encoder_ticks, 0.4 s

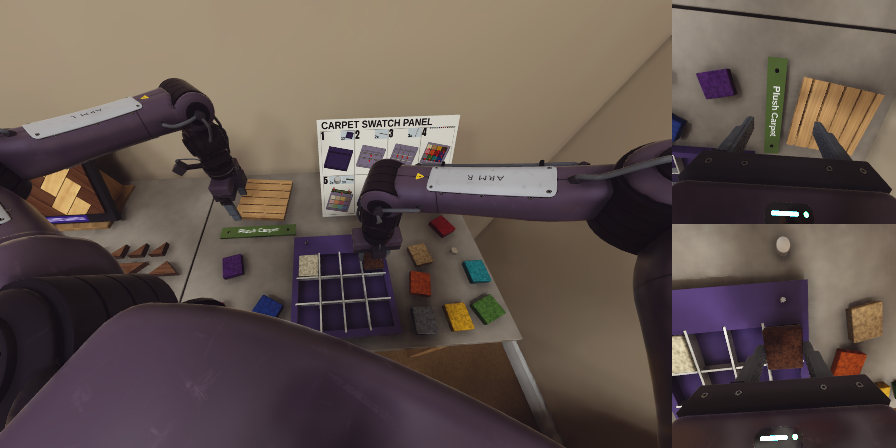R joints 99 2 -112 95 -69 2 -24, 425 42 887, 10 -3 -99, 44 -90 7, 54. L joints 117 81 -122 103 -84 3 47, 411 444 941, 0 0 -100, 90 44 0, 85. Torso joints 736. Base. Head 22 55. Camera 123 30 1436, 54 21 -82, 37 -93 0
3177,2069,770,3124,1260,2068,1777,54,3378,2970,663,3218,1095,2077,2579,85,736,0,0,2048,2296,2669

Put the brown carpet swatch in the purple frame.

3171,2067,765,3120,1264,2064,1774,41,3379,2971,663,3218,1094,2077,2579,85,736,0,0,2048,2296,2669
